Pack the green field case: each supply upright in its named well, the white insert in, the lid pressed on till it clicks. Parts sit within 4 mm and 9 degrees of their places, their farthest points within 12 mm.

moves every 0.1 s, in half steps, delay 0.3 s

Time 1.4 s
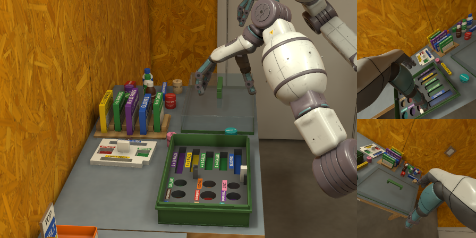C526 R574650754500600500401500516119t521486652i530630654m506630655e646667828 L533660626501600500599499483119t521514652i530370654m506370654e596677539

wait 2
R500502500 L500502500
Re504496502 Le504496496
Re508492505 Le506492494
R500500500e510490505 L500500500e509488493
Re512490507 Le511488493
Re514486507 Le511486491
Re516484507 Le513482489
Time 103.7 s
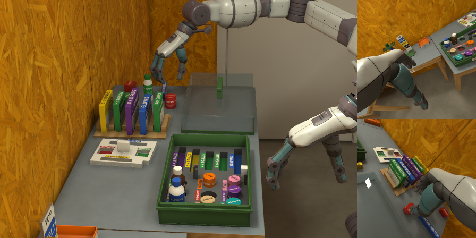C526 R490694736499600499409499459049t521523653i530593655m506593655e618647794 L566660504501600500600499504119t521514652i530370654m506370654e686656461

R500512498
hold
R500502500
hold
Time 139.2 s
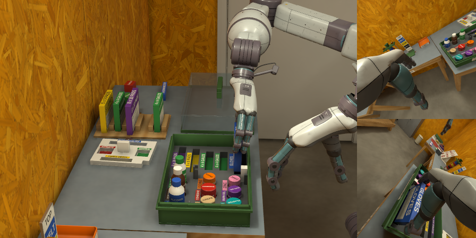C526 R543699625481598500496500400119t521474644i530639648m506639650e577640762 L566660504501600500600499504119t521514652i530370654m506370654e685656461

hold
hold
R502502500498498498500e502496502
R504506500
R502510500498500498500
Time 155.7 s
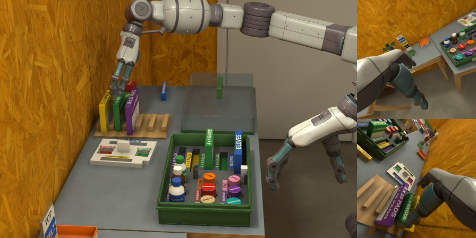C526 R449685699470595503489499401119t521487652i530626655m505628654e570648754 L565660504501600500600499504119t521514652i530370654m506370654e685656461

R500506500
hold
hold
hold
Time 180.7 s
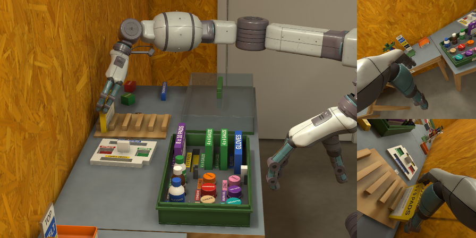C526 R435702702458591503493500400119t521477647i529637650m506637652e565658747 L566660503501600500600499504119t521514652i530370654m506370654e685656461

hold
Rt500505502m500496501
hold
R500496498i500504498
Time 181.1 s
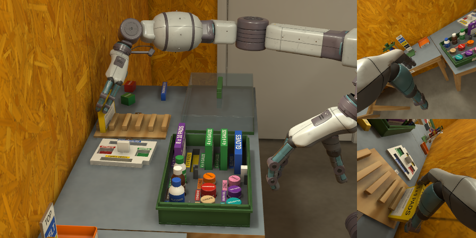C526 R435702703458591503493500400119t521479647i530629654m505636651e565658747 L566660504501600500600499504119t521514652i530370654m506370654e685656461

R500492498
R500478500
R500468502
R500470500
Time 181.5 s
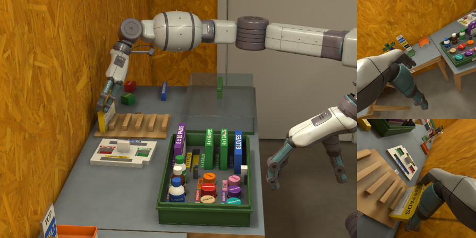C526 R435701702458591503493500400119t522480648i530627654m505636651e565658747 L566660504501600500600499504119t521514652i530370654m506370654e685656461

R500480500
hold
hold
R500500500
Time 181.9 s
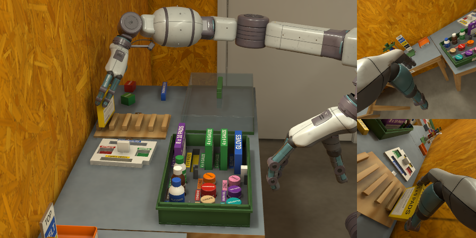C526 R435696702458591503493500400119t522481648i530627655m505636651e565656746 L566660503501600500600499504119t521514652i530370654m506370654e685656461

hold
R502498498
R507496492t499501501m501495502
R513490487
R528484474e516486527
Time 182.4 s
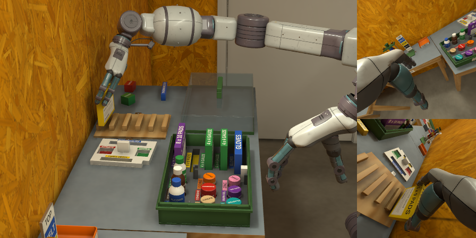C526 R435695702458591503493500400119t522481648i530626655m505636651e565655746 L566660504501600500600499504119t521514652i530370654m506370654e685656461

R541476461500498500500
R556468448
R567462434
R571460431500498500500e528478536
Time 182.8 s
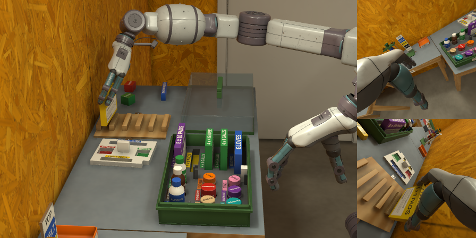C526 R439692698458591503493500400119t522480649i530626655m506635653e567654749 L565660504501600500600499504119t521514652i530370654m506370654e685656461

R571460431500496500500e522478528
R571460431498496500500e520478523
R571464431e515478517
R571464429498496498500e511476511
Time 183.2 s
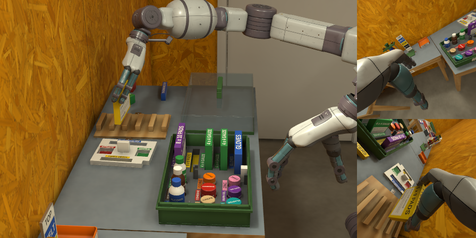C526 R453684685457590504494501400119t522480649i530626655m506635653e573650758 L566660504501600501600499504119t521514652i530370654m506370654e685656461

R571466429e511476509
R571468429
R573470427500498500500
R573474427500496500500
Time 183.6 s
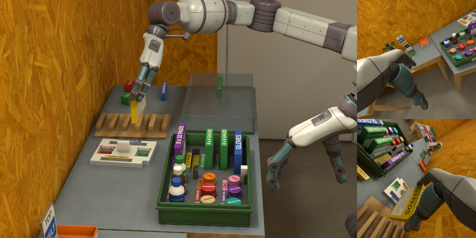C526 R469676670457590502496501400119t522480649i530626655m506635653e577645762 L566660504501600500600499504119t521514652i530370654m506370654e685656461

R573474427e502474496 Le500500502
R573478427e499474492
R575482427500496498500e497476490
R575492427e495478488
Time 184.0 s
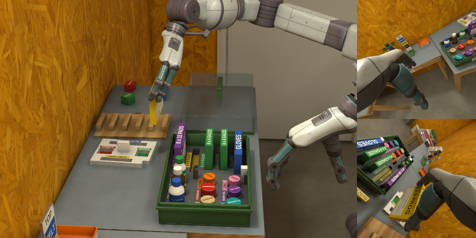C526 R485670654457590502498501400119t522480649i530626655m506635653e578641763 L566660504501600500600499504119t521514652i530370654m506370654e686656461

R573504429
R569532434500498500500
R558554444
R536574464e492520497
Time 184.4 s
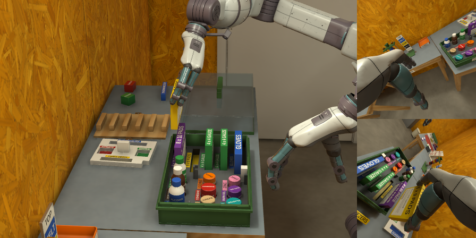C526 R501668638457590502499501400119t522480648i530626655m506635653e577635761 L566660503501600500600499504119t521514652i530370654m506370654e685656461

R517578483498498500500t500505502i499503499m501493502e494526502
R506572496e498528504
R502560500
R500544500
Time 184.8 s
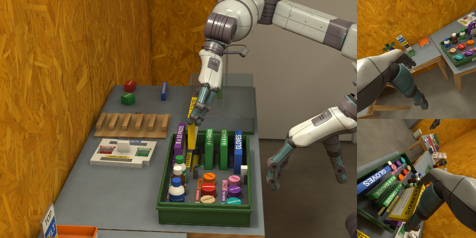C526 R511680628456590502500502400119t522480648i530626655m506635653e575636758 L566660503501600500600499504119t521514652i530370654m506370654e685656461

R500530500
R500518500
R500512500
R500506500
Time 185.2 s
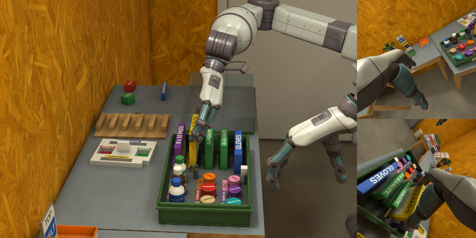C526 R512692628456590501500501400119t523482650i529627654m506636653e575642759 L565660504501600500600499504119t521514652i530370654m506370654e686656461

Rt498503500i500502499m500492501
hold
hold
hold
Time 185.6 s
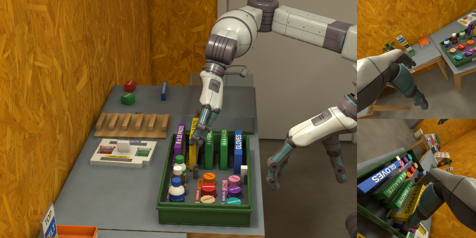C526 R512694628456590501500501400119t523482650i529627654m506636653e574644759 L566660504501600500600499504119t521514652i530370654m506370654e686656461

hold
R500504502500498496500
R500508504498496494500
R498512502
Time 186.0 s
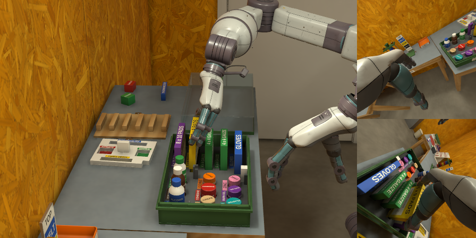C526 R512694628456590501500501400119t522482649i529625655m505636653e574644759 L566660504501600500600499504119t521514652i530370654m506370654e686656461

R500514502
R500512500
R500508500
hold
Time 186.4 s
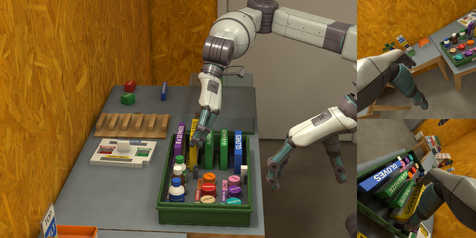C526 R512696628459591499502500400119t522482649i529625655m505636653e574645759 L565660504501600500600499504119t521514652i530370654m506370654e686656461

hold
hold
R500504500
R500510500
R500512500e500498500
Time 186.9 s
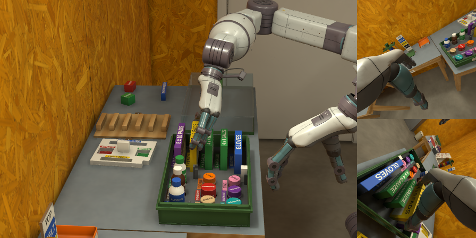C526 R512698628459591499502500400119t522482649i529625655m505636653e574646759 L566660504501600500600499504119t521514652i530370654m506370654e686656461

R500510500
hold
R500502500
hold
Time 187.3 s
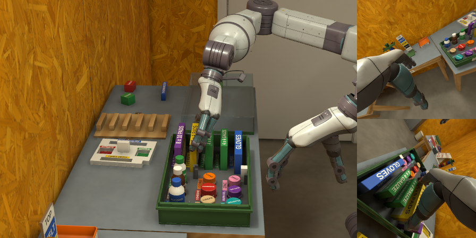C526 R512699628459591499502500400119t522482649i529625655m505636653e574646759 L566660504501600500600499504119t521514652i530370654m506370654e686656461

hold
Rt498503501i501505499m501493502
R502506500t499501501i500502500m500497501
R502510500t501500500i500499500m500500499
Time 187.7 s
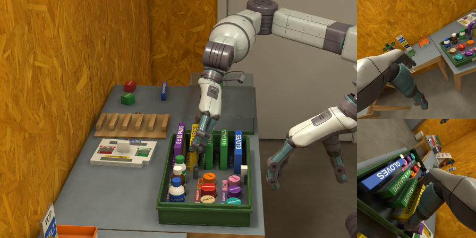C526 R512700628459591499502500400119t522482649i529625655m505636653e574646759 L566660504501600500600499504119t521514652i530370654m506370654e686656461

R500510500t500500499i500498500m500500499
Rt500500499m500501499
Rt499499499i500505499
Rt500498499i500507498m500502499
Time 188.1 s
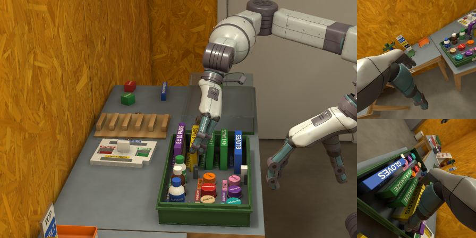C526 R512701628459591499502500400119t522480649i529626655m505636653e574647759 L566660504501600500600499504119t521514652i530370654m506370654e686656461

Rt499495497i500515494m500506496
Rt503491494i500518491m500508493
Rt503493496i500513492m501505495
Rt498497498i500508495
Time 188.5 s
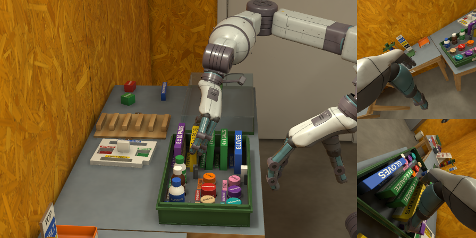C526 R512702628459591499502500400119t522478647i530627654m505639652e574647759 L566660504501600500600499504119t521514652i530370654m506370654e686656461

R500496500t497500500m500499500
R498486502t498502501i500501499
R494474504
R482458507
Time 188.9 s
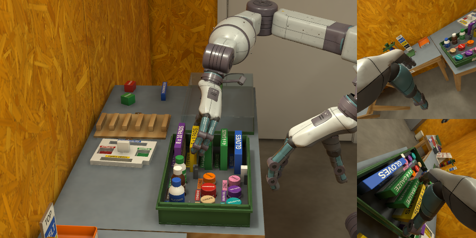C526 R512702628459591499502500400119t523471643i530642646m506645646e574647759 L566660504501600500600499504119t521514652i530370654m506370654e686656461

R463450512500502498500e497478492
R436452522500506498500e495480490
R414466530500508496500t500502502i500498502m500497502e489488483
R401480535500510496500t500505504i500495504m500494504
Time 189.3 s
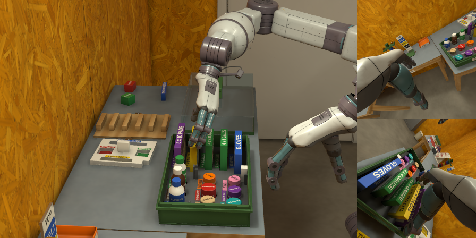C526 R510696629459591499502500400119t522473644i530643645m505644646e574646759 L566660504501600500600499504119t521514652i530370654m506370654e686656461

R399496535500510496500t500509506i500491506m500491506
R399508535498510498500t500510505i500489506m500490506e480514475
R399514535500510498500t500509504i500489505m500489504e480514473
R401522535500510498500t500509504i500489504m500489503e476514466
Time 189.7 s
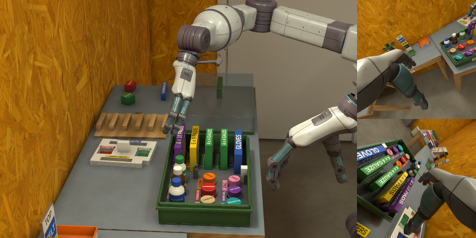C526 R491688636462592502496500400119t522476647i530640648m505640649e572643756 L566660504501600500600499504119t521514652i530370654m506370654e686655461

R408528534500510498500t500510503i500489502m500489501
R418534531500508498500t500510502i500492501m500490501
R430536525500506500500t500511501i500492500m500490500
R451538517500506502500t500510500i500492500m500490500
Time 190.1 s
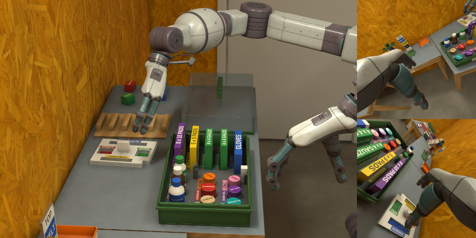C526 R469692643465594503489500401119t521487652i530626654m505627654e567646749 L566660504501600500600499504119t521514652i530370654m506370654e686656461

R469534510i500490500m500489500e491512487
R486528505i500489500m500489500
R496518502t500501498i500490500m500489500
R500512500t500505500i500490500m500489500
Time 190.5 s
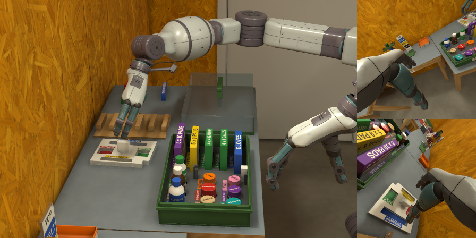C526 R456700648467594504485499401093t521501656i529615655m506614655e563652743 L565660504501600500600499504119t521514652i530370654m506370654e686656461

R500506500t500508500i500490500m500489500
Rt500511500i500489500m500489500
Rt500511500i500489500m500489500
Rt500511500i501488500m500489500
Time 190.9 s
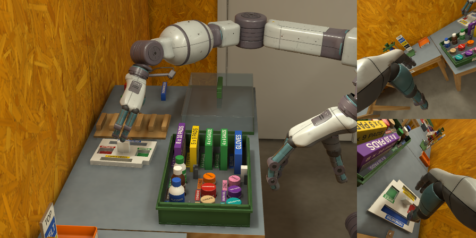C526 R455703648466594505485499401075t521505653i529602655m506600655e562654742 L566660504501600500600499504119t521514652i530370654m506370654e685656461

Rt500511500i501489500m500489500
Rt500511500i500494500m500494500
Rt500511500i500494500m500495500
Rt500511500m500498500
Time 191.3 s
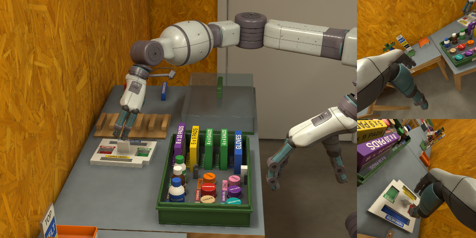C526 R455703648466594505485499401048t521518653i530588655m506586655e562654742 L566660504501600500600499504119t521514652i530370654m506370654e685656461

Rt500501500
R500504500500500498500t500501500
R500520500t500502500
R500536500502500498500t500506500
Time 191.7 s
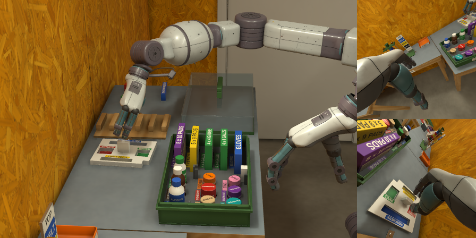C526 R455703648466594505485499401029t522531654i530580655m506580655e562654742 L566660504501600500600499504119t521514652i530370654m506370654e685656461

R500546500t500507499i500497499m500498499
R500544500t500502500i500498500m500499500e498514498
R502534500t500503500i500495500m500496500
R500520500t500504500i500495500m500495500
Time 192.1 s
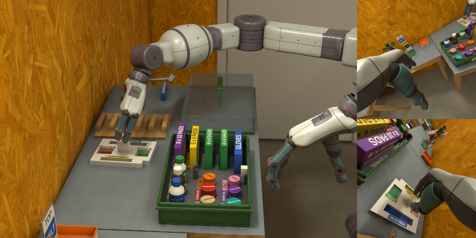C526 R455708649467594506485500401026t522533654i530580655m506580655e562656741 L566660504501600500600499504119t521514652i530370654m506370654e685656461

R500510500t500505500i500494500m500495500
R500504500t500505500i500499500m500495500
Rt500505500m500495500
Rt500502500m500495500
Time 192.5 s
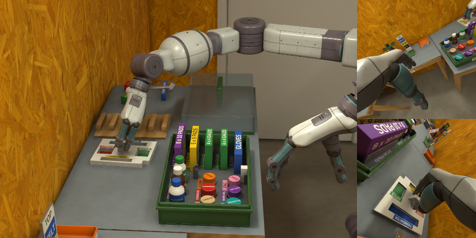C526 R455715649467594506485501401017t522538653i530575655m506576654e562659741 L566660504501600500600499504119t521514652i530370654m506370654e686656461

Rt500505499i500495499m500498499
Rt501514495i499489496m500496497
Rt502522492i499484494m501494496
Rt502523492m501493497
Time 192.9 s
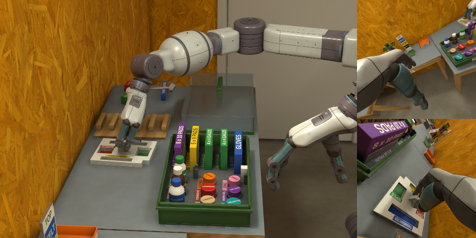C526 R455715648467594506485501401012t522541654i530574655m506572655e562659741 L566660504501600500600499504119t521514652i530370654m506370654e686656461

Rm501492497
Ri500486495
hold
hold
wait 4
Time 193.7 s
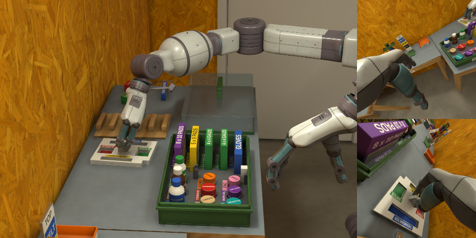C526 R455715649467594506485501401008t522542653i530571654m506571654e562659741 L566660504501600500600499504119t521514652i530370654m506370654e686656461

hold
R500498500
R500494500
R500486500
R500470500
R500460500
R500464500
R500476500
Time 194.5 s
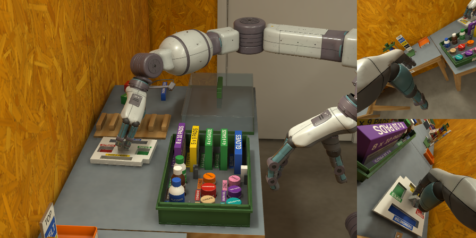C526 R455713649467594506485501401008t522542653i530571654m506571654e562658741 L565660504501600500600499504119t521514652i530370654m506370654e686656461

hold
hold
hold
hold
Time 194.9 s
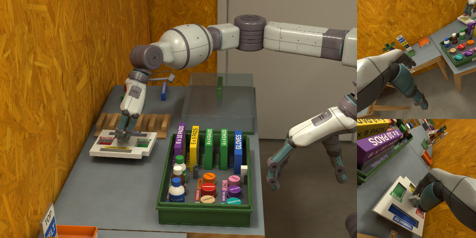C526 R455707649467594506485501401008t522542653i530571654m506571654e562656741 L566660504501600500600499504119t521514652i530370654m506370654e686656461

R502488500
R502476498e504482502
R504456496e502472500
R509438493500496500500e498472496
R523424480500484500500e500472496
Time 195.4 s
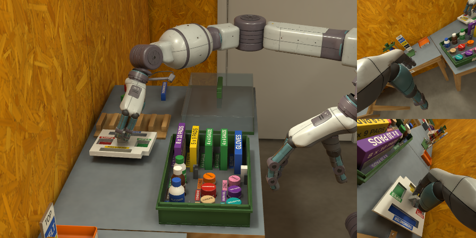C526 R455707649467594506485501401008t522542653i530571654m506571654e562656741 L565660504501600500600499504119t521514652i530370654m506370654e686656461

R536418464500474500500e497472490
R547426453500468500500e497476488
R556444448500464498500
R558460448500462498500
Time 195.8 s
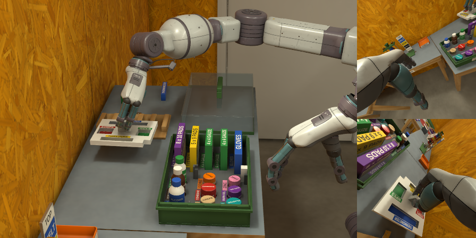C526 R457695647467594504490500401008t522542653i530571654m506571654e562650741 L566660504501600500600499504119t521514652i530370654m506370654e686656461

R556468448500462498500
R556476448500462500500e490498477
R556482446498462500500e488500475
R558484446498464498500e486500471
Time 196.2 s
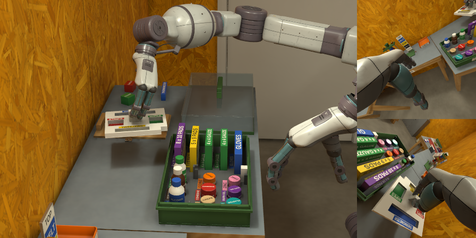C526 R467682637466594496512500401008t522542653i530571654m506571654e561647738 L566660503501600500600499504119t521514652i530370654m506370654e686656461

R558486446500464498500e486506469
R556486444500462500500e484502463
R556494446500462498500e485504461
R556490446500462498500e485502459
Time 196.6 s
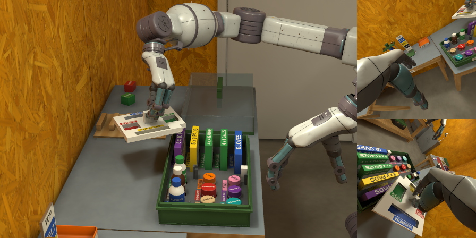C526 R481677624469594486541500409008t522542653i530571654m506571654e559647733 L566660504501600500600499504119t521514652i530370654m506370654e685656461

R556494448500462498500e485502457
R554494446500462500500
R554494446500462500500
R556498448500464498500
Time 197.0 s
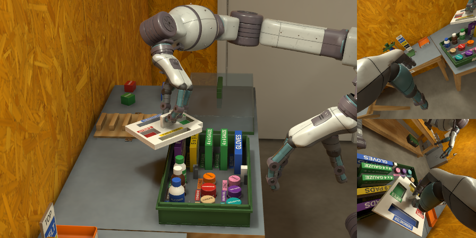C526 R493675612474594478565500424008t522542653i530571654m506571654e556647725 L566660504501600500600499504119t521514652i530370654m506370654e685656461

R556500446500464498500e487500449
R554504446500462500500e488500445
R554508446500462500500t503522492m500492496e488504441
R554518446502464498500e490510441
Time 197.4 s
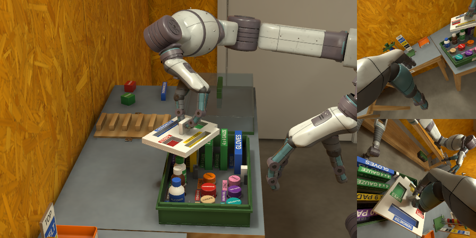C526 R506674601481594471583499445008t522542653i530571654m506571654e552649715 L566660503501600500600499504119t521514652i530370654m506370654e686656461

R554528446502464500500e492514443
R549542451500466500500e492524447
R541550459500472500500e495528458
R528556474500482498500e496532470
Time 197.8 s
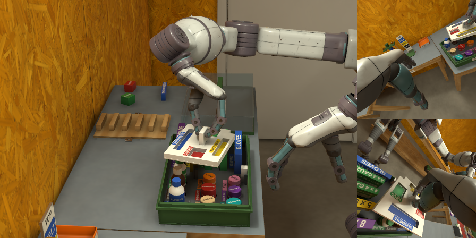C526 R516675590489594467594499467008t522543653i530571654m506571654e550649703 L566660504501600500600499504119t521514652i530370654m506370654e686656461

R515552485500490500500e499528486
R506544494500494500500e500522496
R504532498e500516500
R502520500
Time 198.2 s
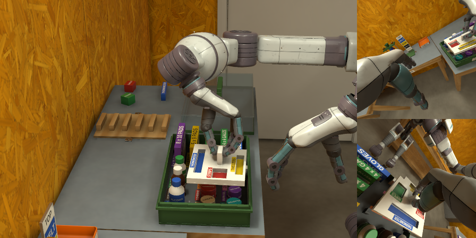C526 R527686580497594466600499490008t522543653i530571654m506571654e549655694 L565660503501600500600499504119t521514652i530370654m506370654e685656461

R500510500
R500506500
hold
hold
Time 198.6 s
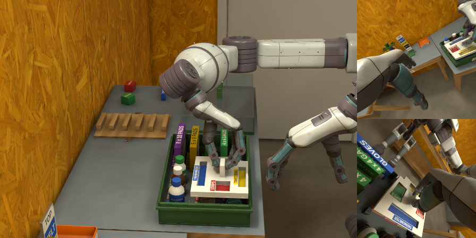C526 R528694579498594466600499493008t522543653i530571654m506571654e549659693 L565660504501600500600499504119t521514652i530370654m506370654e686656461

R500500500
hold
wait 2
R500502500500498500500
R500506500502496500500
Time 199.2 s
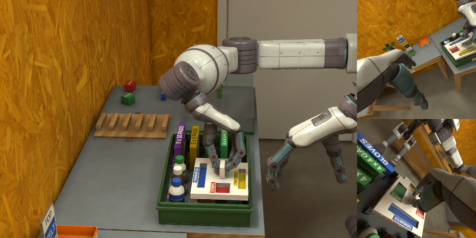C526 R528695579498594466600499493008t522543653i530571654m506571654e549660693 L566660504501600500600499504119t521514652i530370654m506370654e686656461

R500510500
R500512500
R498512502
R500510502
R500508500
